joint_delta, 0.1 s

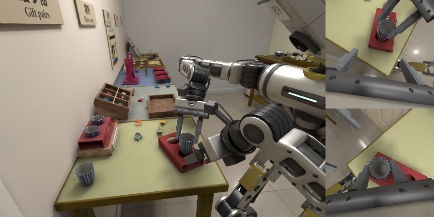R joints 93 64 -85 134 -100 64 29, 398 -133 917, 41 40 -82, 70 -71 0, 48. L joints 68 28 -58 112 -94 77 -9, 396 -34 930, 4 -64 -77, -100 -7 0, 103. Torso joints 301. Base. Camera 636 265 1248, -33 -84 -44, -92 38 -3

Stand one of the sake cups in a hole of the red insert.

R475505487505466482504490 B500500500
